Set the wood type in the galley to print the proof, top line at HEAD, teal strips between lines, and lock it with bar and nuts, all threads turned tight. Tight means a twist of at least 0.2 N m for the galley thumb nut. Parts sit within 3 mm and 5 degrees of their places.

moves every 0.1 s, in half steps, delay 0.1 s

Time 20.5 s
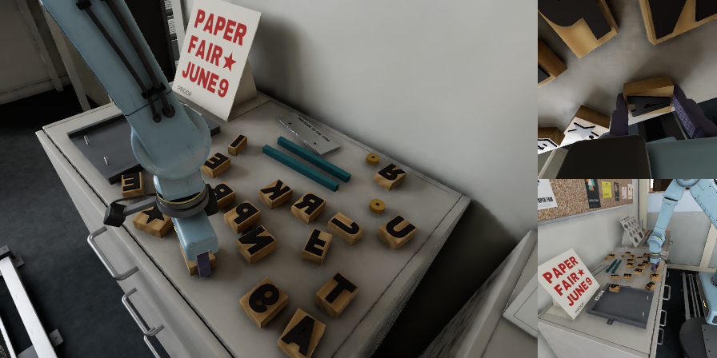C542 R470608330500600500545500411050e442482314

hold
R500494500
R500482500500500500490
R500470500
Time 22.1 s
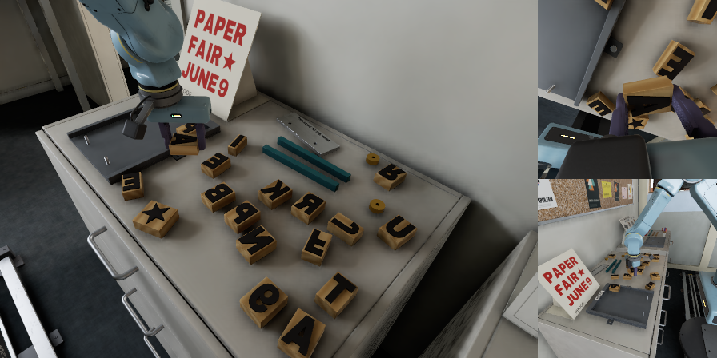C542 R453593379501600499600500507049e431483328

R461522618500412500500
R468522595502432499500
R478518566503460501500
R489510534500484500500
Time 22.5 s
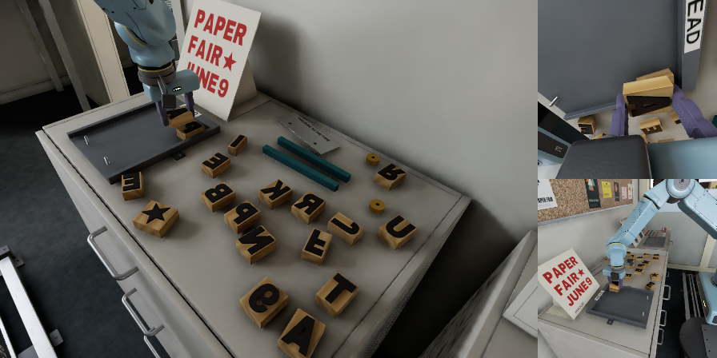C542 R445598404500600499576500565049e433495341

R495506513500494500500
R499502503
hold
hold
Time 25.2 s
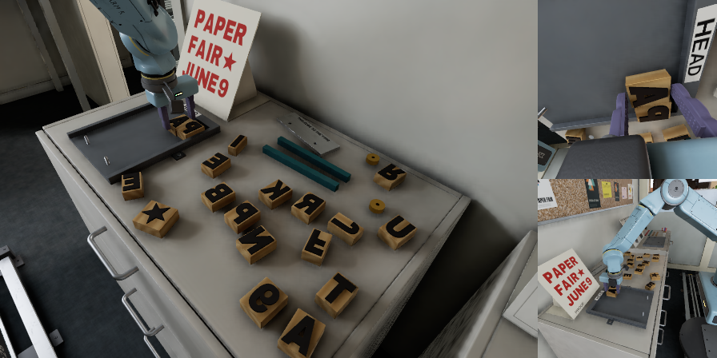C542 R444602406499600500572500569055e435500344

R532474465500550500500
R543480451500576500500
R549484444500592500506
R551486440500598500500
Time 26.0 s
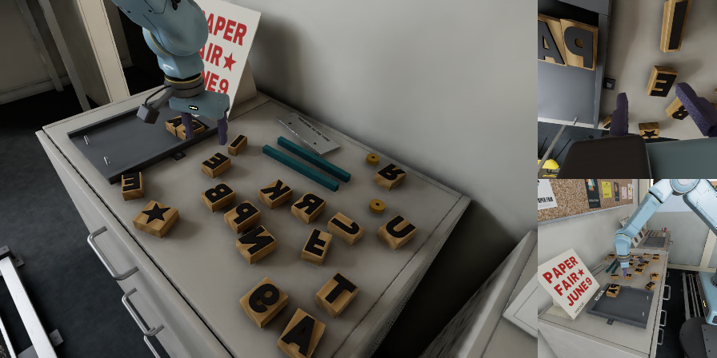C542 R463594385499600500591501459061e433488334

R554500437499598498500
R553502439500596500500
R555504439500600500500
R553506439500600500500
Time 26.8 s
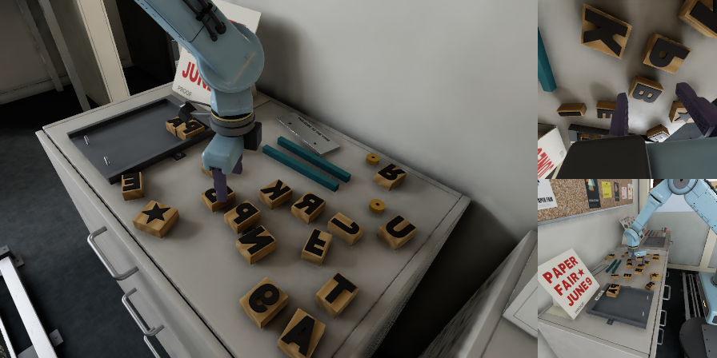C542 R486596359500600501465500406061e435487331

R540518454499572498500
R529518464500544500500
R520512477500520500500
R509504491
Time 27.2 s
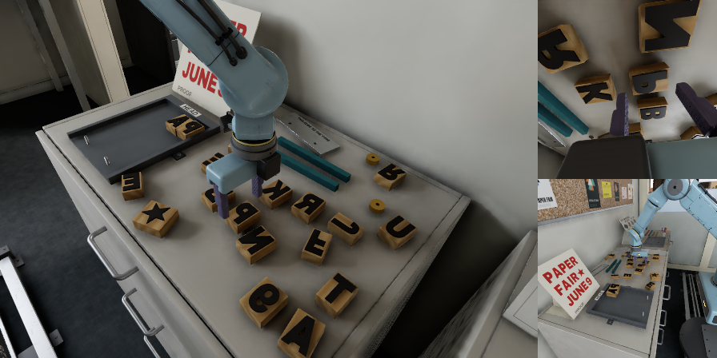C542 R494600350500600500428500431061e439491332

R502502499500502500500
R500502500
hold
hold
R496506497500498500500
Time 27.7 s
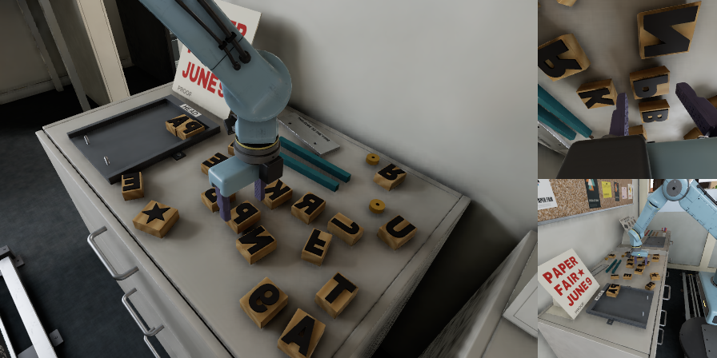C542 R495601349500600500425500433061e440492332

R493516494
R494528496
R497534499
R497528499
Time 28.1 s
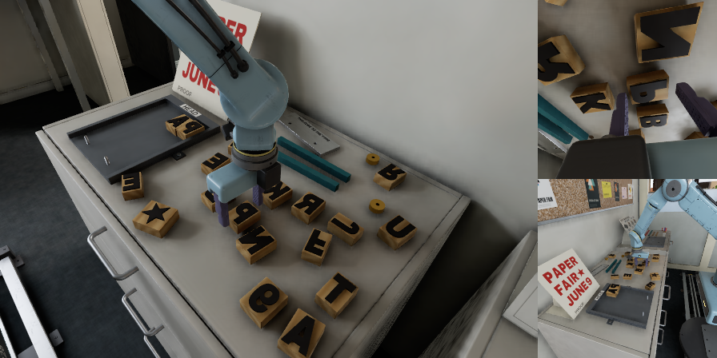C542 R494604349500600500426500433061e441493333

R496516497
hold
hold
R500500500
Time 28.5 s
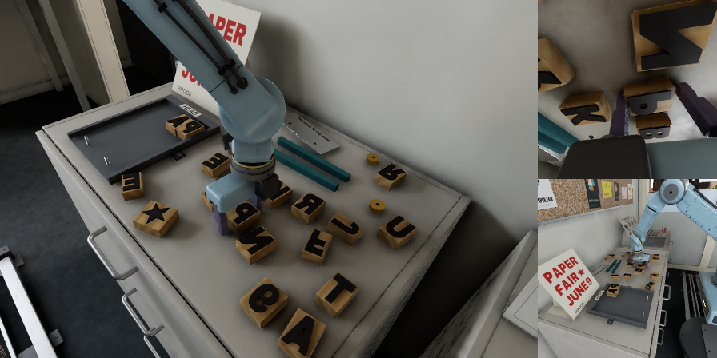C542 R493608348500600500426500433061e442495333

hold
R500500500500500500482
hold
hold
hold
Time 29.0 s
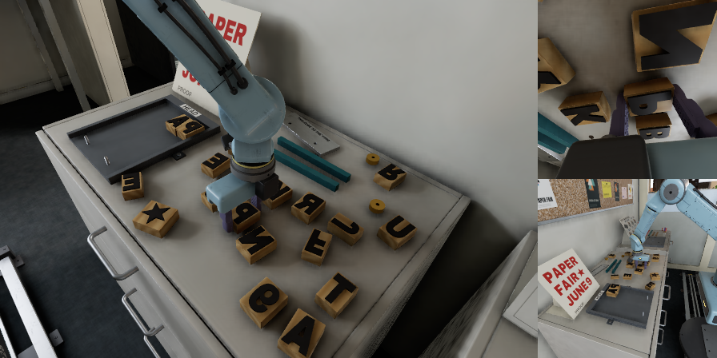C542 R493608348500600500426500433050e442495333

hold
hold
R500498500500500500490
R500488500
R500476500
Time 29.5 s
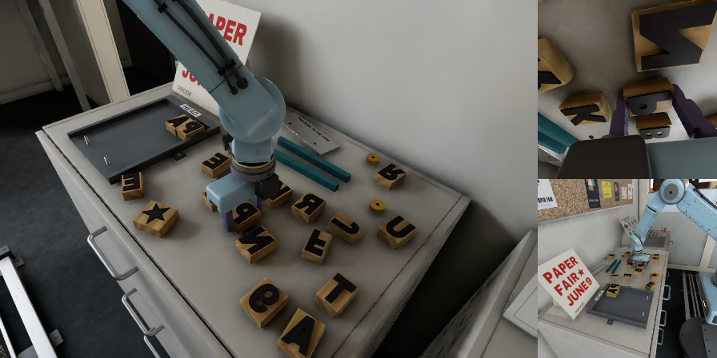C542 R493608348500600500426500433050e442495333

R500466500
R497462504
R489464519
R476470538
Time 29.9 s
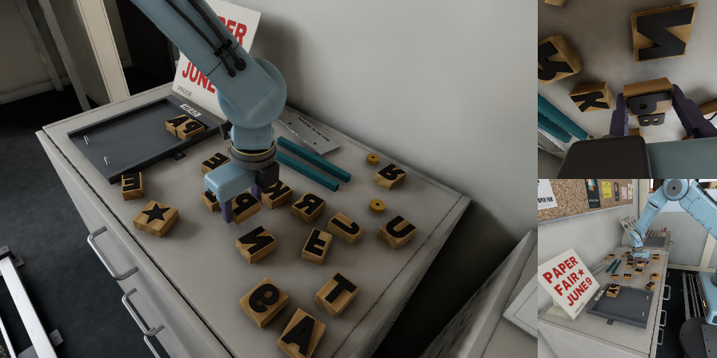C542 R493602348500600500426500433049e439491332

R459474568500498500500
R444476588
R435482602
R433486607
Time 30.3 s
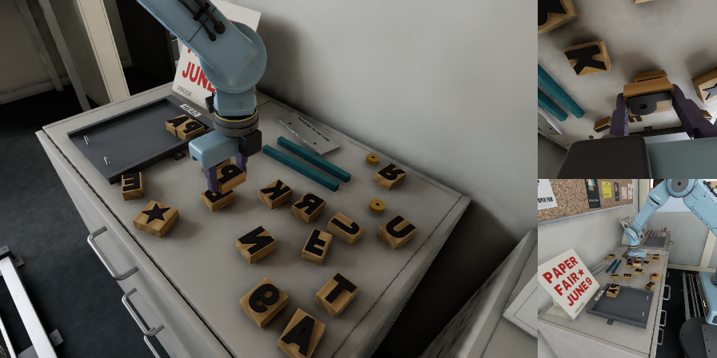C542 R487596359500600500427500432049e430489337

R433492607500498500500
R432496608
R432500608503498501500
R433506607
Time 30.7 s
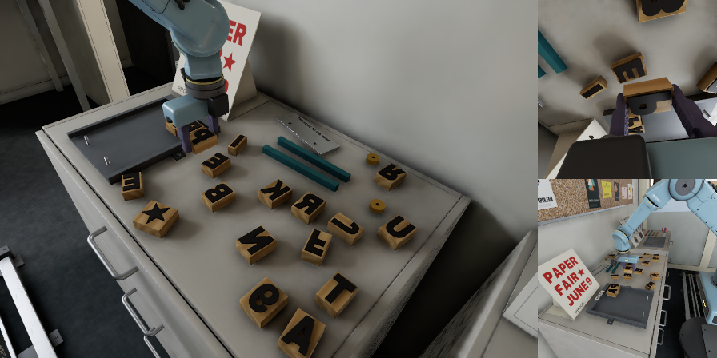C542 R470593385500600500427500432049e418492347

R433510607500498500500
R436516603
R439520600502498499500
R444522588
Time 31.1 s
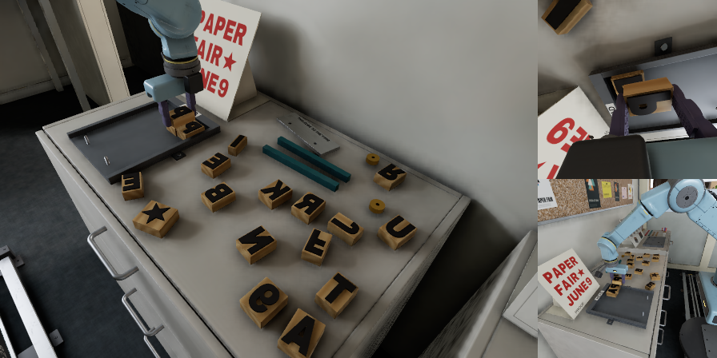C542 R457594405500600500428499431049e409500357

R459516564
R476510538
R491504518
hold
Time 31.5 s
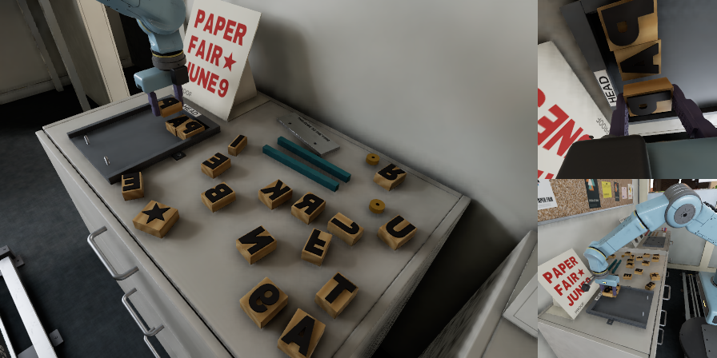C542 R446598423500600500428500430049e405509364

hold
hold
hold
R499510498498498501500
R497518499
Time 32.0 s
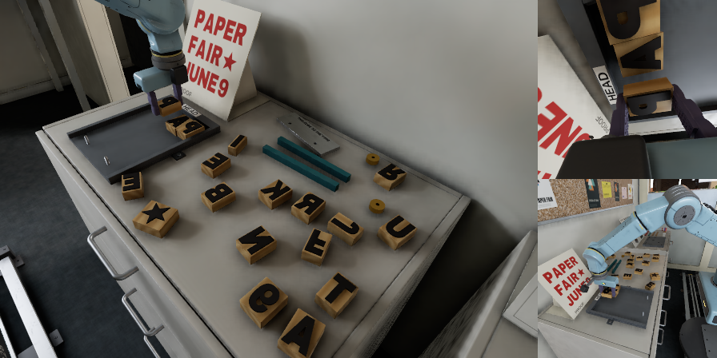C542 R446599423500600501428500430049e405509364

R497524499
R499524498
R503524496
R505520496
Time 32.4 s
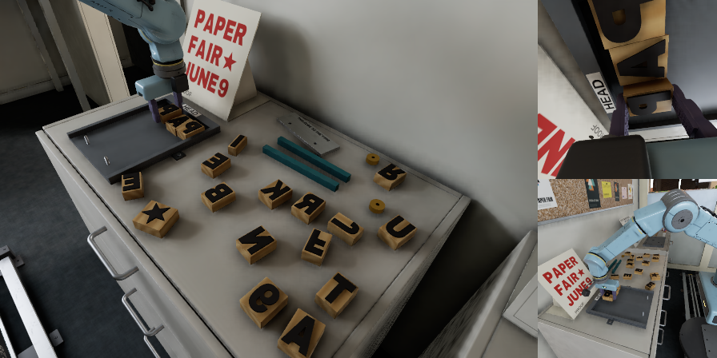C542 R445604423499600500429499430049e405512365

R503514496
R502506499
R502502499
hold
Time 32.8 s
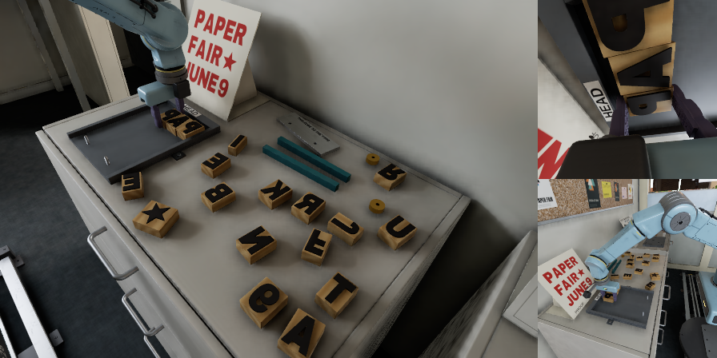C542 R446606423499600500429499430049e406513366

hold
R500500500500500500510
R500500500500500500505
hold
hold
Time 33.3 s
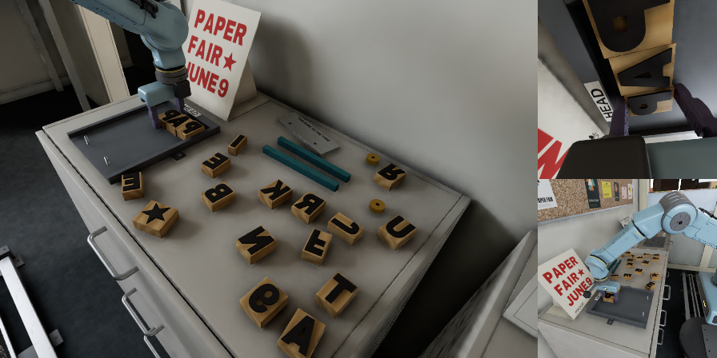C542 R446606422499600500429499430056e406513366

hold
R501496502
R503488501
R503476501
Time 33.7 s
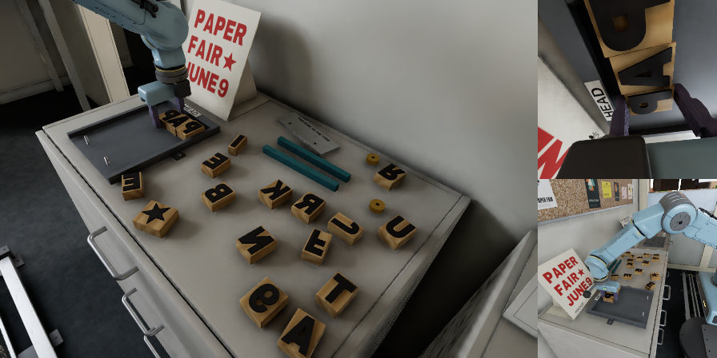C542 R446606423499600500429499430055e406513366

R504466498
R515464484500498500500
R529466464500496500500
R553476435500494500500
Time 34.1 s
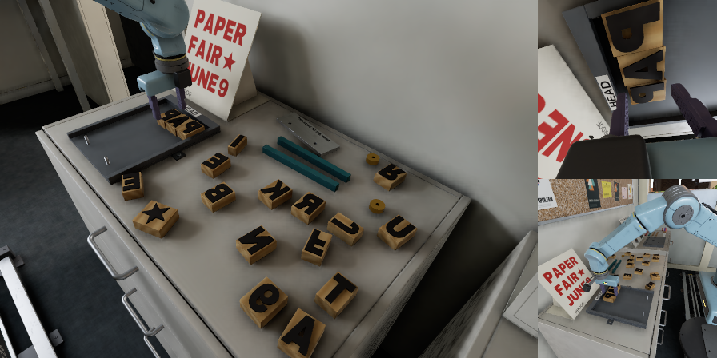C542 R448599420499600500430500429055e406509364

R572482413500492500506
R580490402500492500500
R582498402500492500500
R577510406500492500500
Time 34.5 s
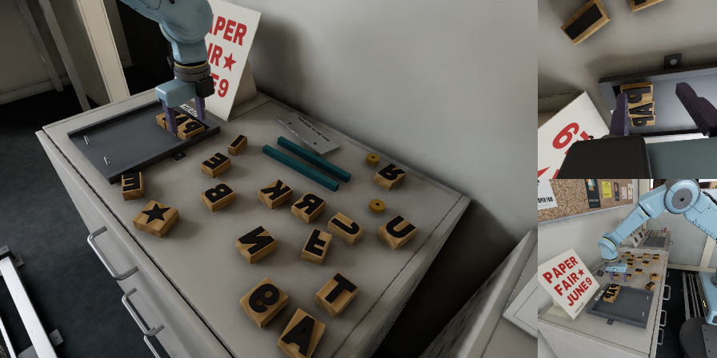C542 R464596401500600500434500425061e414500355

R568520415500492500500
R550520438
R531518463498498501500
R513510485
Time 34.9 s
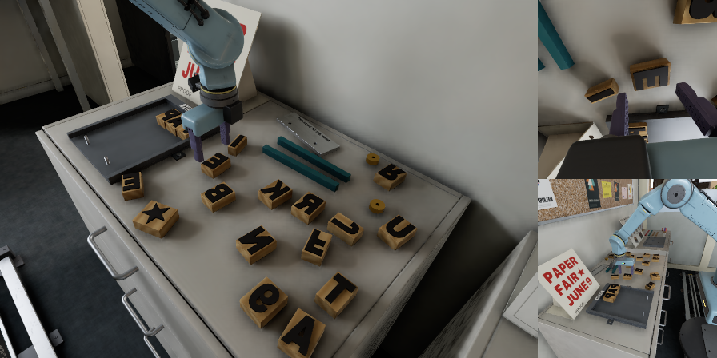C542 R477599385500600501437500422061e426497348

hold
R500500500
hold
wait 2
R496506497502498499500
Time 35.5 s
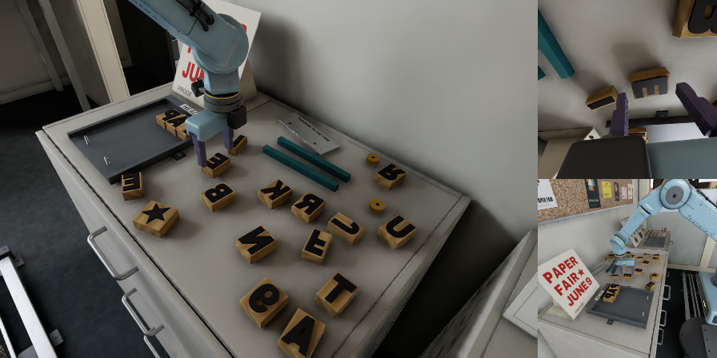C542 R478600384499600500438500422061e427498348

R495516494
R496526495
R496534497
R498528496
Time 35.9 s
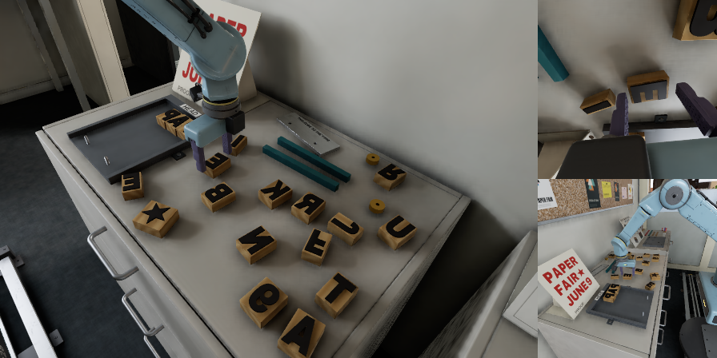C542 R478604383500600501438500421061e428499348

R498516496
R499506498
hold
hold
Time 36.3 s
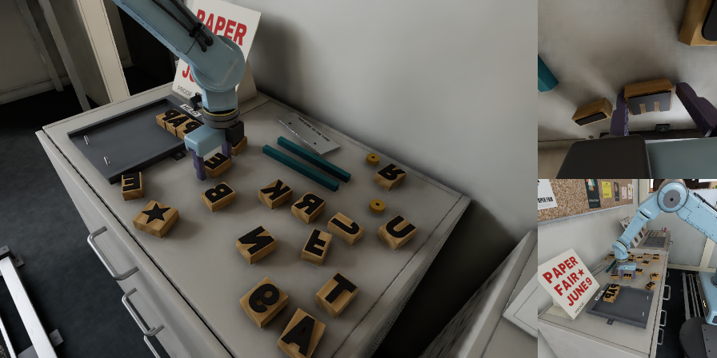C542 R477608383500600501438501421061e429500349

hold
R500500500500500500482
hold
hold
hold
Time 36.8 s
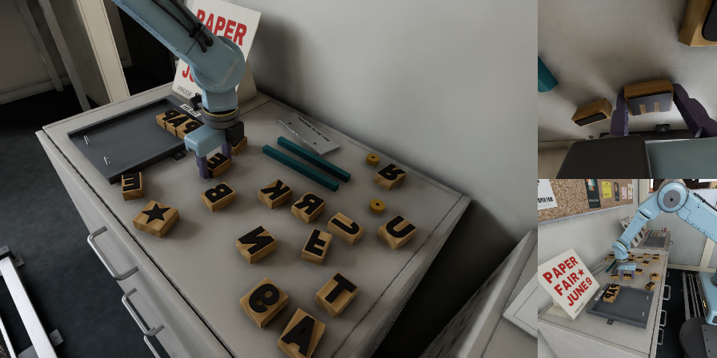C542 R477608383500600501438500421050e429501349

hold
hold
R500494500500500500490
R500482500
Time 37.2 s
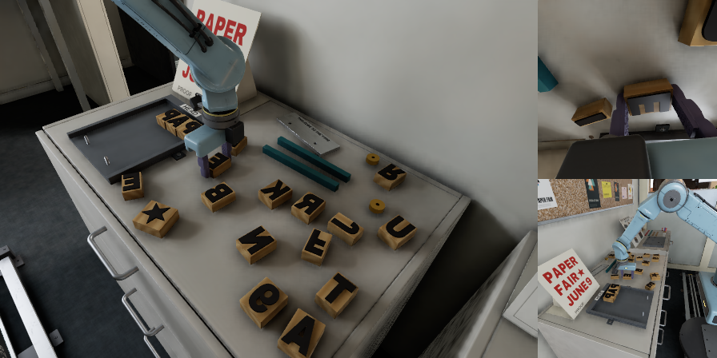C542 R477608383500600501438500421050e429501349

R500470500
R500462500
R493462508
R481464525
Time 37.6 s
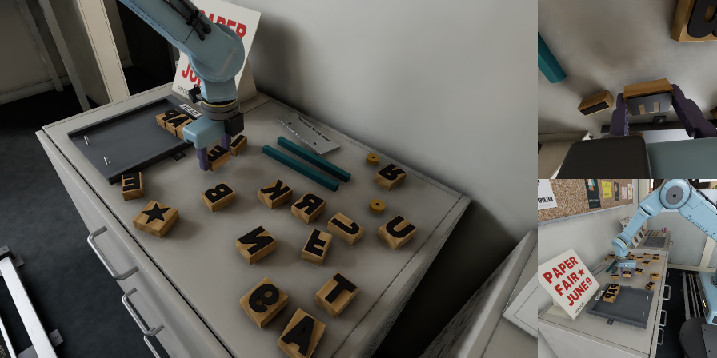C542 R477603383500600501438501421049e427497347

R461474547498502501500
R443478571498506501500
R429484589500508500500
R427490592500508500500
